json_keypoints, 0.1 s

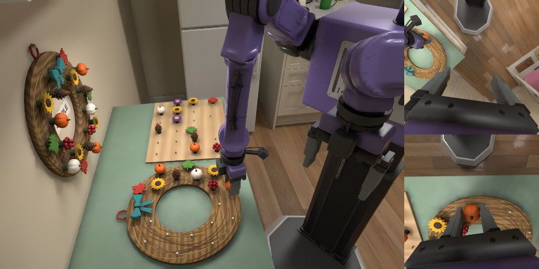R 351 -220 61, -2 0 -100, 45 89 -1, 38. L 384 54 361, 0 0 -100, 0 100 0, 94. Base. Camera 769 146 738, -49 -59 -64, -74 67 -5
{"right": {"points": [353.0, -219.8, 181.4, 338.1, -245.9, 61.7, 364.1, -194.3, 61.2]}, "left": {"points": [383.9, 54.2, 481.3, 383.8, 111.1, 361.3, 384.0, -2.9, 361.3]}, "base": [0.0, 0.0, 0.000]}

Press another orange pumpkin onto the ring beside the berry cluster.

{"right": {"points": [351.2, -219.4, 168.8, 345.3, -228.8, 48.9, 354.3, -210.9, 48.8]}, "left": {"points": [382.7, 54.7, 481.5, 382.6, 111.6, 361.5, 382.8, -2.4, 361.6]}, "base": [-0.1, 0.0, 0.000]}
